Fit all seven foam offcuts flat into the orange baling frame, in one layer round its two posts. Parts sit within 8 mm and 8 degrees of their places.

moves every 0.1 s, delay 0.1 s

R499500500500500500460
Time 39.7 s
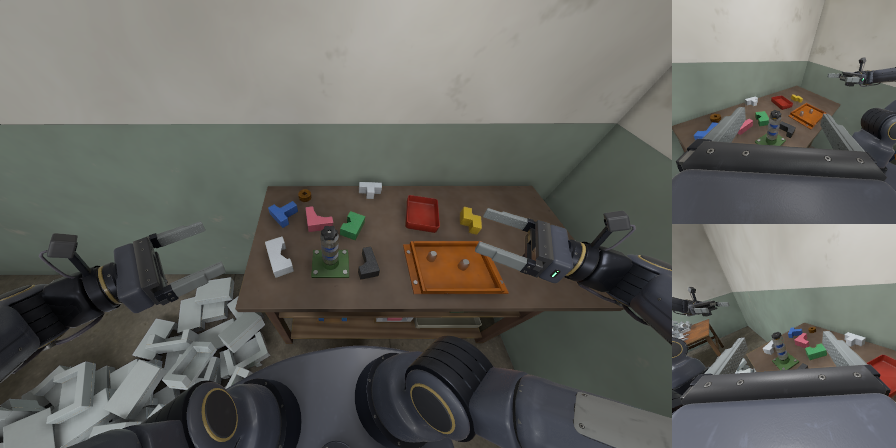C551 R569592322415507552553516583110e592552228 L442588309580513559560490421110e427534220

R497499503500500500460
R493499507500500500460
R485499515
R475499523500501499460
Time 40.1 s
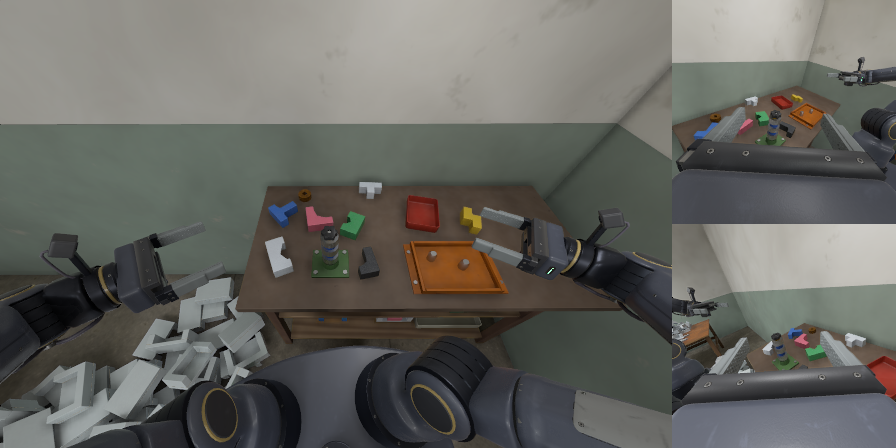C551 R568592324415507552553516583096e592552229 L442588309580513559560490421110e427534220

R466499530499501499465
R461500534498502498500
R456501536498502497500
R454502534497503496500
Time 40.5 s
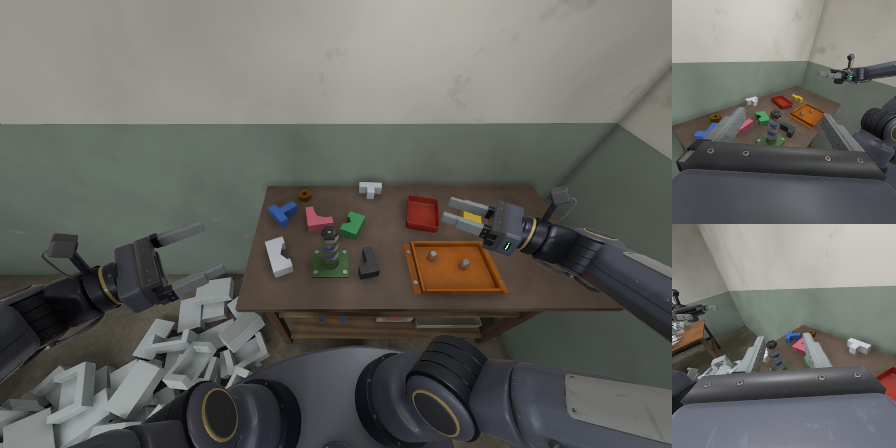C551 R553592337416510554555516582054e592548237 L442588309580513559560490421110e427534220

R453503531497503496500e492488528
R451505530496504496500e489488529
R451506527495505495500e486487528
R449507524495505494500
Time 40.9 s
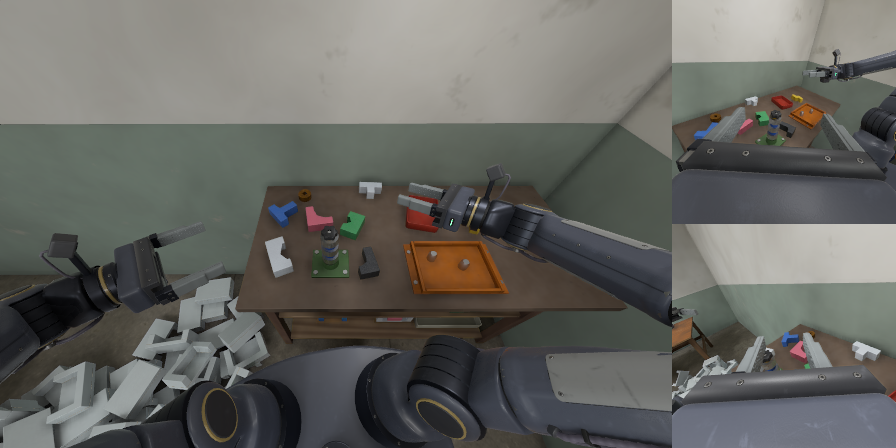C551 R533594350419518556559517579054e588543249 L442588309580513559560490421110e427534220

R449508520495505493500
R447510517494506492500
R447511514493507492500
R446513511493507491500
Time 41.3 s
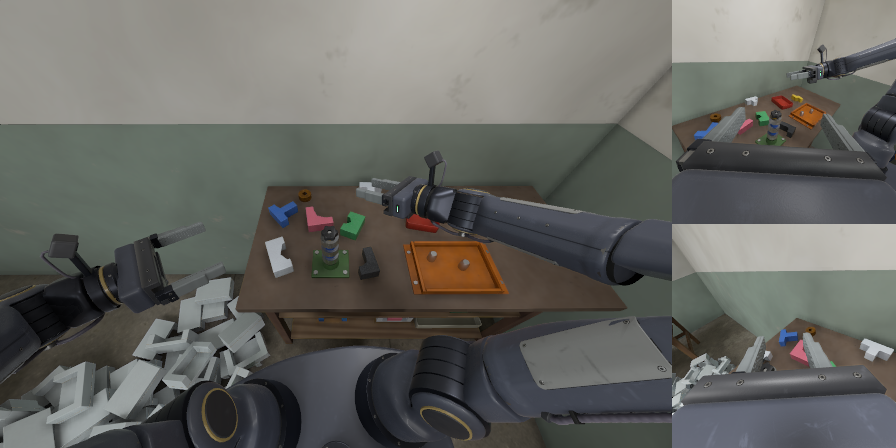C551 R512598358426531560566517573054e578537261 L443588309580513559560490421110e427534220

R446516507493507491500
R447517503492507490500
R447519500491508490500
R449520497492508490500
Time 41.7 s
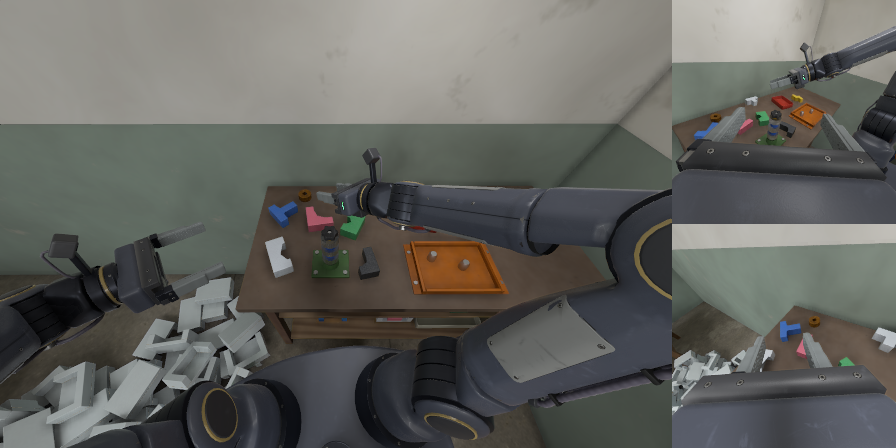C551 R490605361438547562575515564054e562532269 L443588309580513559560490421110e427534220

R449524494492508490500
R453525492492508490500
R455529490492507490500e455506515
R458531489492507491500e457509518
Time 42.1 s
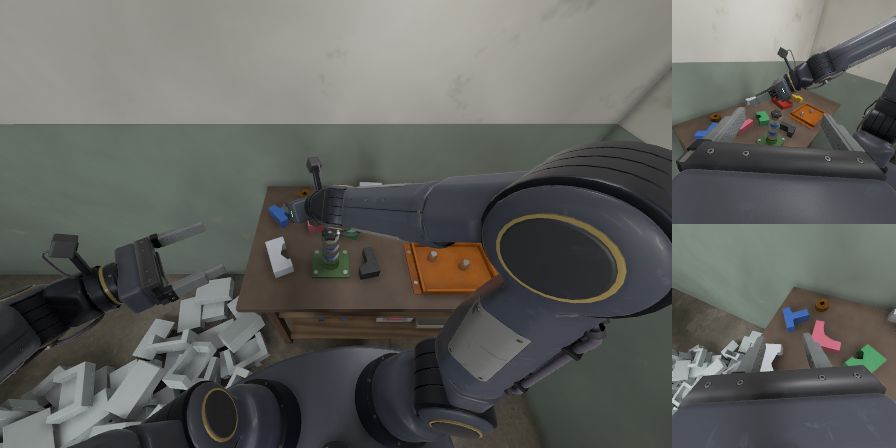C551 R470615359453563562584510553054e539530274 L443588309580513559560490421110e427534220

R460536487492507491500e453512516 L501499499
R462540486492507491500e449516512
R468544487494505492500e449519509
R473548488495504494500e449522507
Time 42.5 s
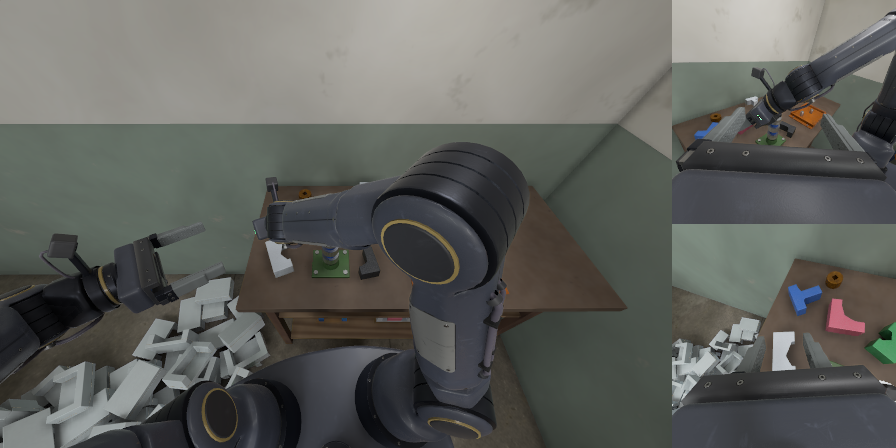C551 R453631354469575558590504543054e520535280 L443588309580513559560490421110e427534220

R482547491496503496500e454523503
R489544493497502497500e459523500
R496533496e470518497
R499521498
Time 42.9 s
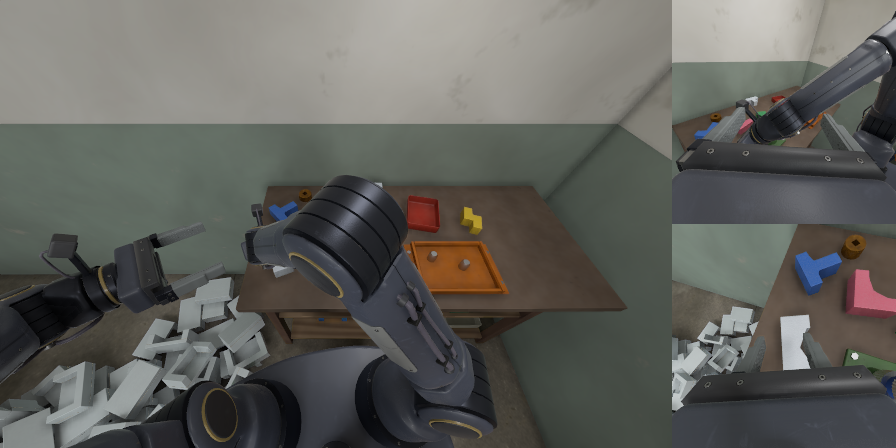C551 R446650351476580556592500540054e500545282 L443588309580513559560490421110e428534220

R501511499500500500500
R501503500
hold
hold
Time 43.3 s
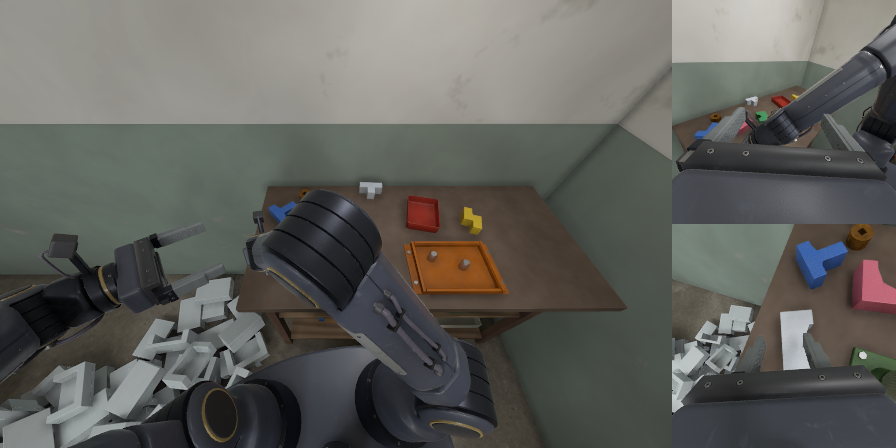C551 R446654351476580556592500540054e495548281 L443588309580513559560490421110e427534220

hold
hold
hold
R502498499
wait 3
R502504500
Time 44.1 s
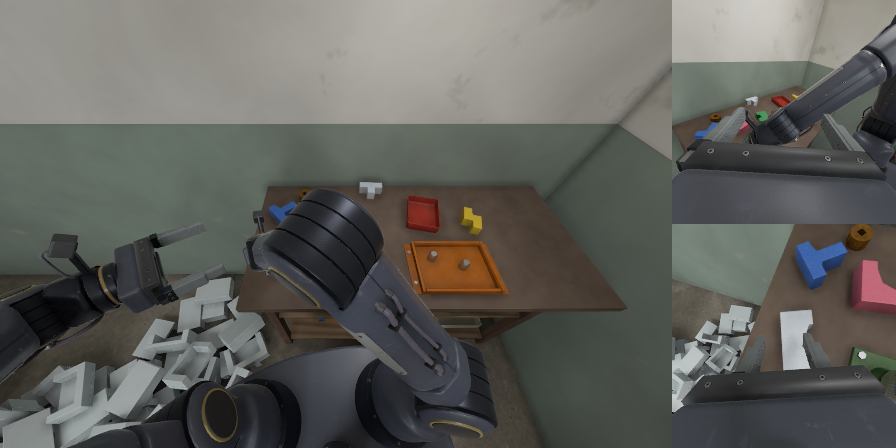C551 R446654351476580556592500540054e495548281 L443588309580513559560490421110e427534220

R503508502
R504515505500501500500
R505519507
R504522505
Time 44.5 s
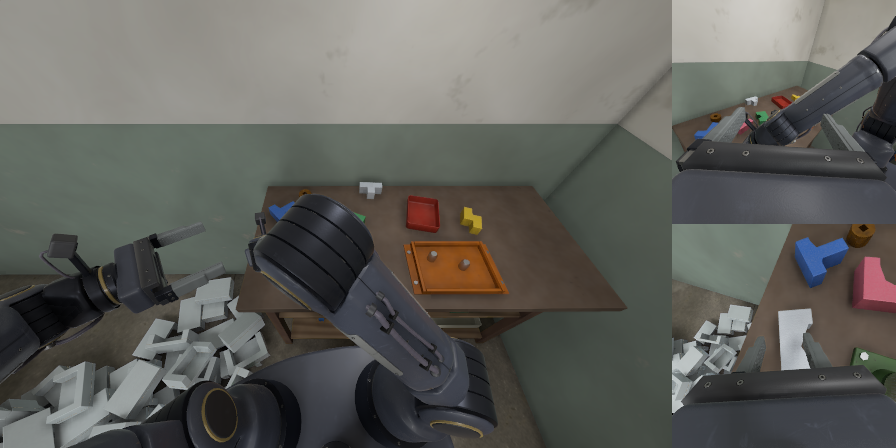C551 R446658352476580556592500539054e492550281 L443588309580513559560490421110e427534220

R502521502
R501516500
R501510499
R502504499
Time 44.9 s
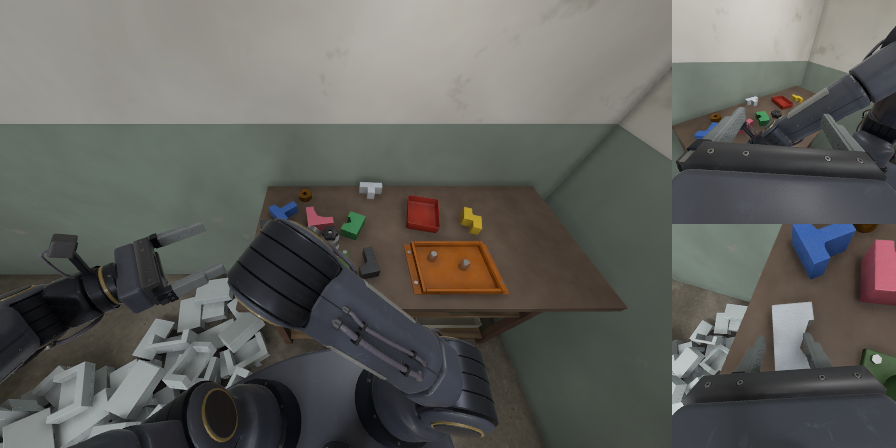C551 R447666353477580556592500539054e484557279 L443588309580513559560490421110e428534220

hold
hold
R501500500500500501471
hold
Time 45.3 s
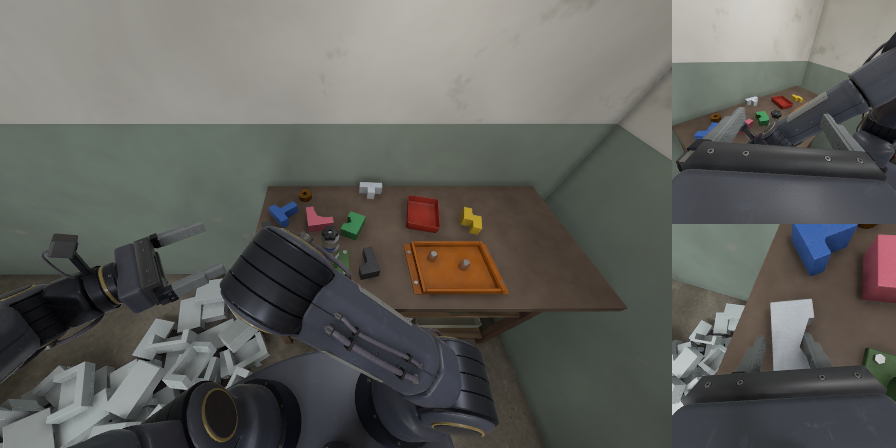C551 R447668353477580556592500539054e483559278 L443588309580513559560490421110e427534220

R501499499
hold
hold
hold
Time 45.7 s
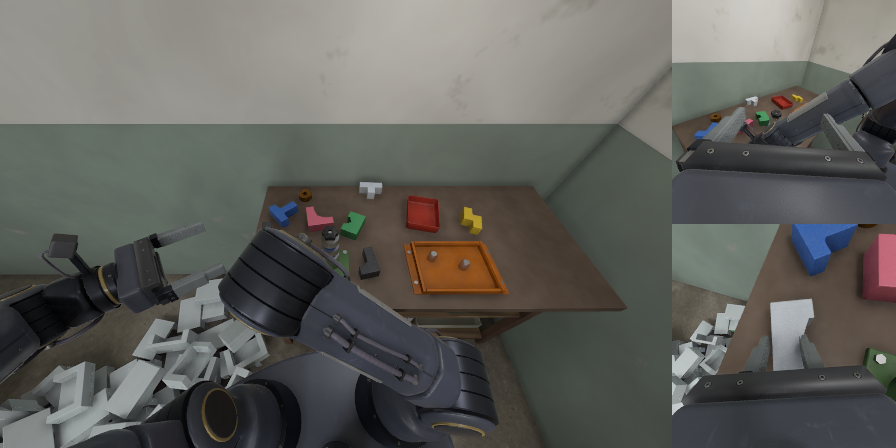C551 R447668353476580556592501539034e482559278 L443588309580513559560490421110e427534220

R501498500
R501492500
R502482501
R505469506500502500500
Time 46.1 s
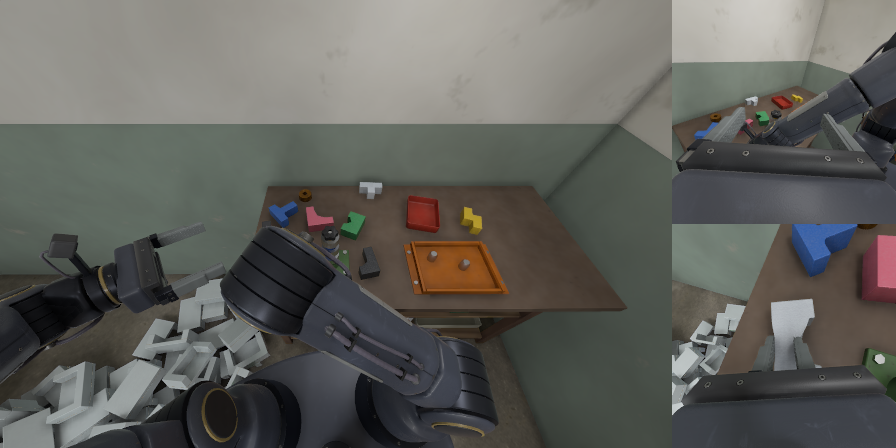C551 R447667353476580556592501539026e484558278 L443588309580513559560490421110e428534220

R509459512500503500500
R515456523500506500500
R521460531500508500500
R527465537500510500500e533490521
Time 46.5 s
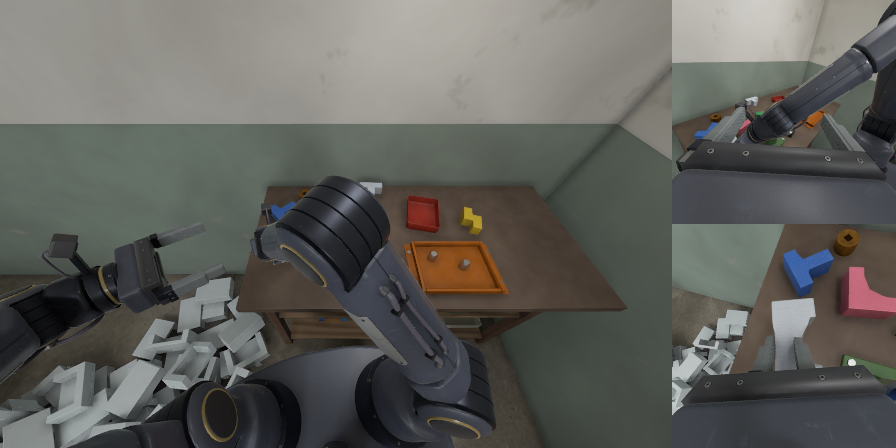C551 R450652358479580557594500535026e500547287 L443588309580513559560490421110e427534220

R530471540500511500500
R533476542500512500500
R536481543500513500500
R538485542501514500500
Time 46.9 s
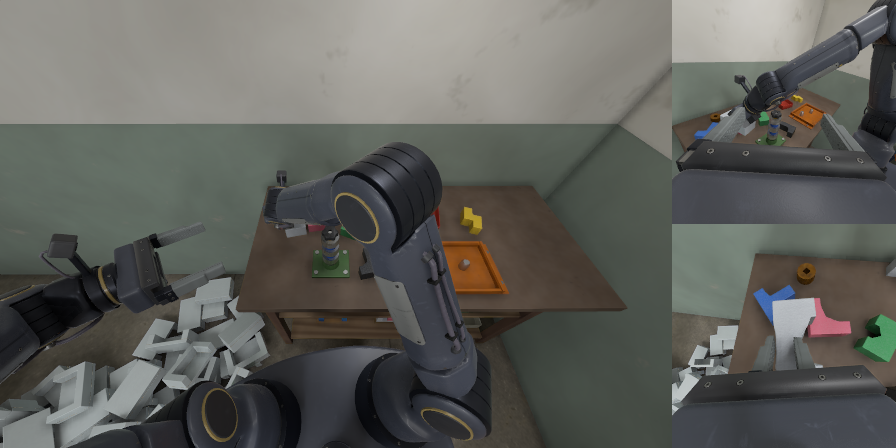C551 R462639375488580559598500520026e512544296 L443588309580513559560490421110e427534220

R540487541501515500500
R543489541501516500500
R545491539500517500500
R548494536500517500500e505509516
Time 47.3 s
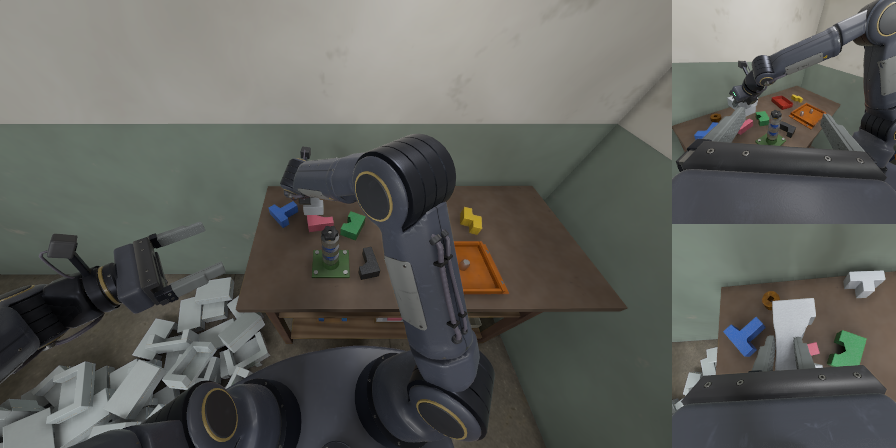C551 R478634392500580561600500499026e518546303 L443588309580513559560490421110e427534219

R549496533500518500500
R551498529501518500500
R553500525501519500500
R556502520500520500500
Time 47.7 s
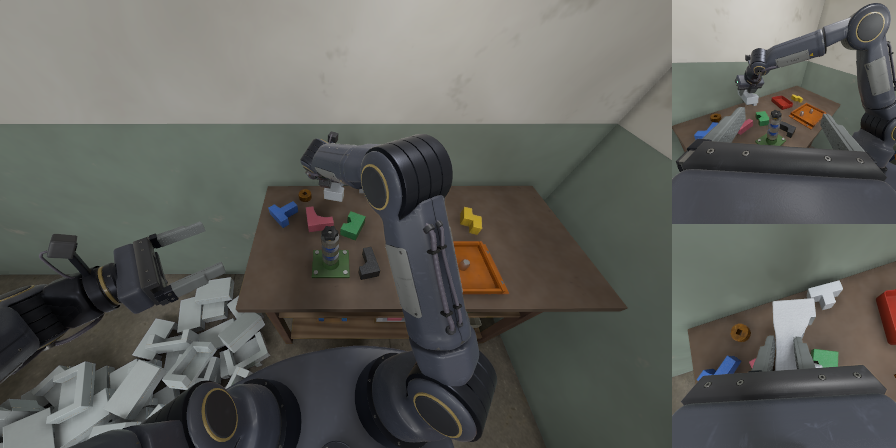C551 R498632407516580558596500474026e520550310 L443588309580513559560490421110e427534219

R556503514500520500500
R558504508500520500500
R557505502500520500500
R557507497500520499500
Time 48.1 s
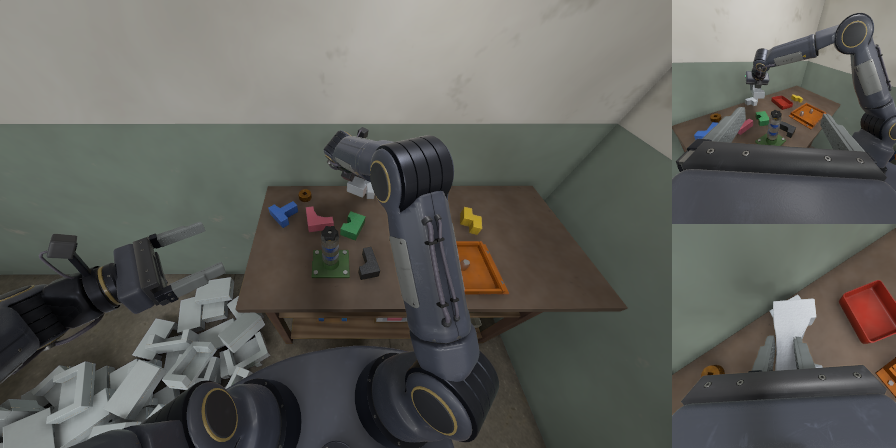C551 R521634413532580551585500447026e524553316 L443588309580513559560490421110e427534219

R557508492500520499500
R557510485500520500500
R556510480501519500500
R554510476501518500500
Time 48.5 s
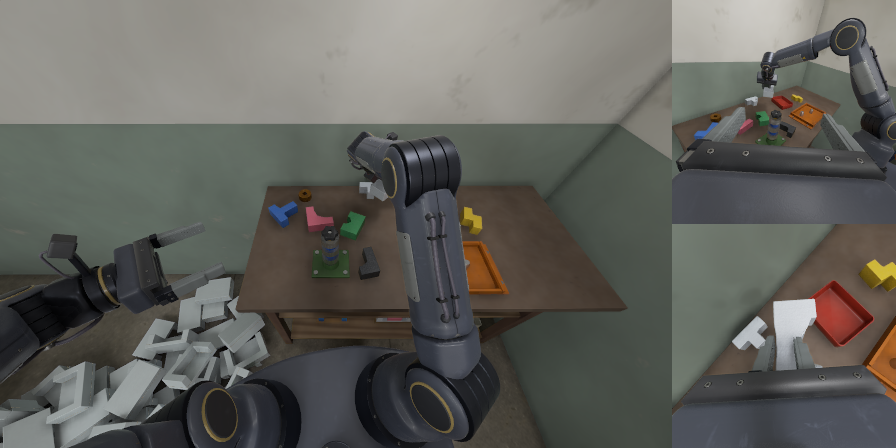C551 R544638411545580540566500425026e529555318 L443588309580513559560490421110e427534219

R552510473500518500500
R551511469499517500500
R548511467500516500500
R545511465500515500500
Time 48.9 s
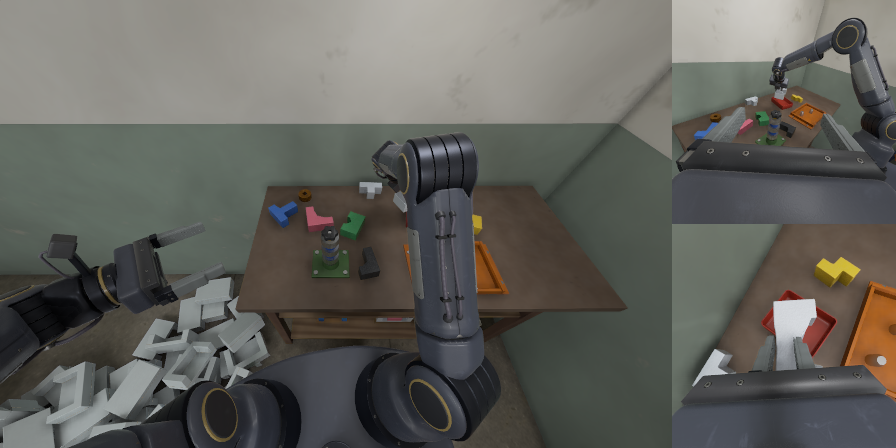C551 R566642400554580527545500411026e534553318 L443588309580513559560490421110e427534219

R545511462500515500500
R542511461500514500500e507497497
R542512459500514500500
R539512459500514500500
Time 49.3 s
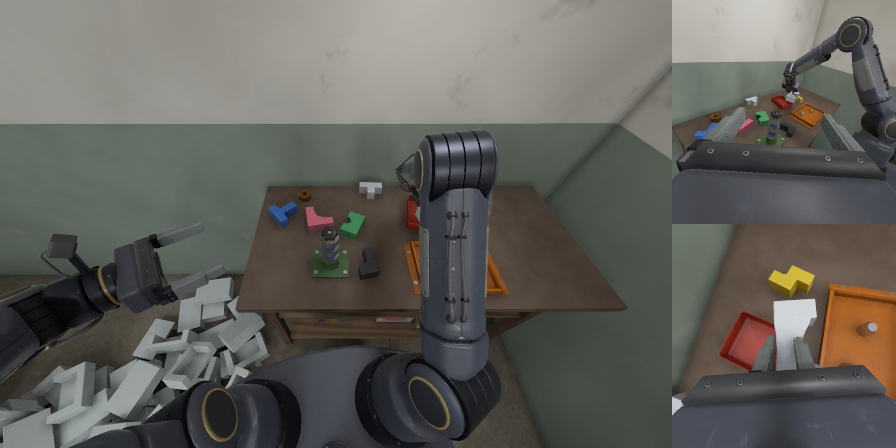C551 R585647385558580515525501403026e538551316 L442588309580513559560490421110e427534219

R539513457500513500500
R533512462500511500500
R527511467499509500500
R518509477499506499500
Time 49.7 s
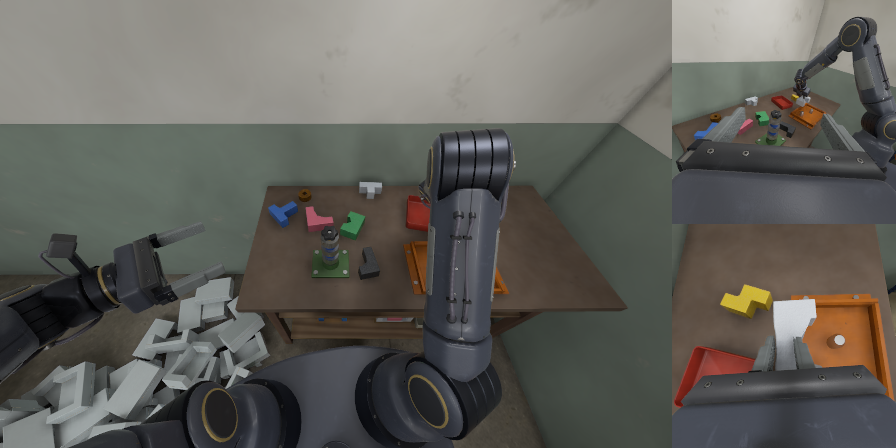C551 R600653368560580505507501400026e543550315 L442588309580513559560490421110e427534219

R511507486500504499500
R505503494
R501501497
hold
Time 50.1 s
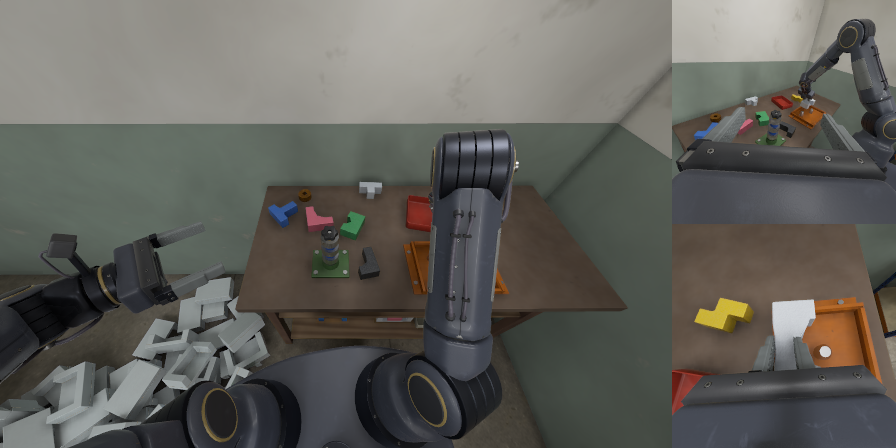C551 R606656362561579500500500400026e544551316 L442588309580513559560490421110e427534219

hold
hold
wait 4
R500499500500497501500
R501500501500495502500
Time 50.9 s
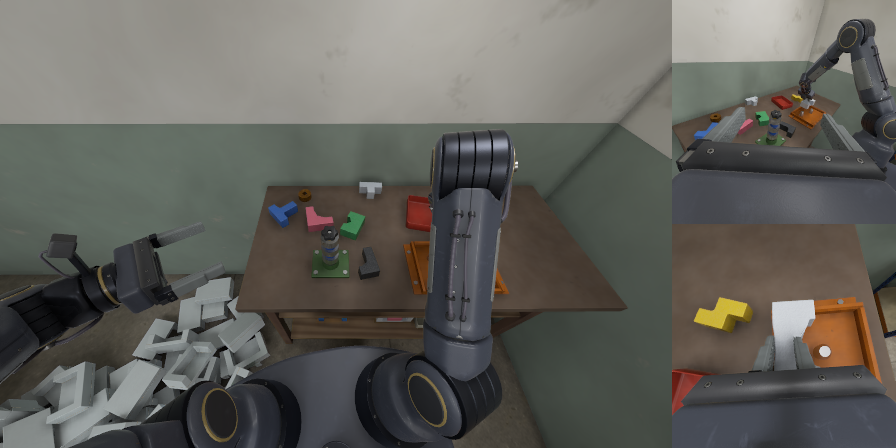C551 R606656362561579501500500400026e544551316 L442588309580513559560490421110e427534219

R501503500
R500506499501499501500
R500510499
R500513499
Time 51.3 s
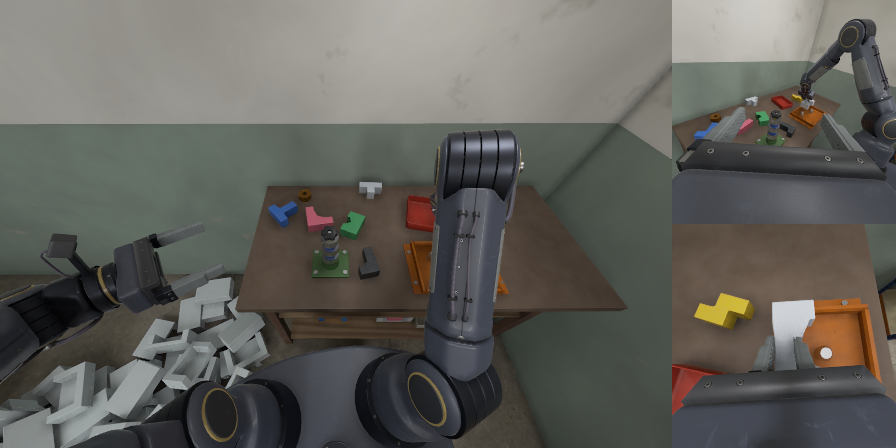C551 R606657362559580503505501400026e545551316 L442588309580513559560490421110e427534219

R500515499
R500514499
R500511499
R501509500
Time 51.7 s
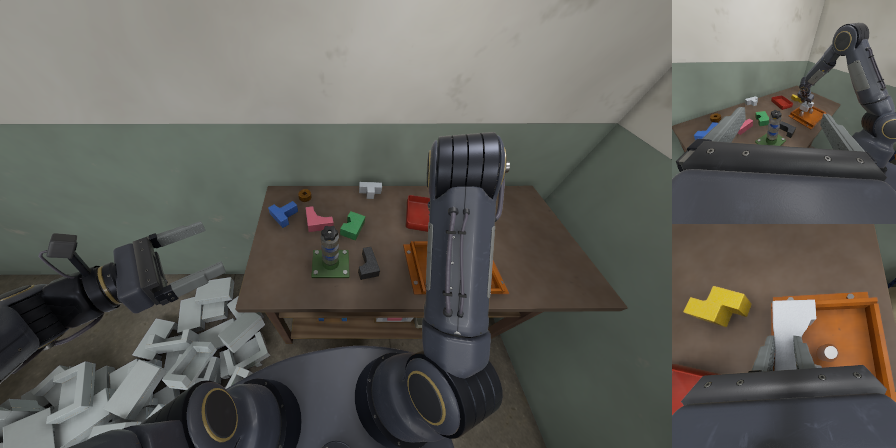C551 R606663362559580504505501400026e544554320 L442588309580513559560490421110e427534219

R502506502
R503503503
R503501503
hold
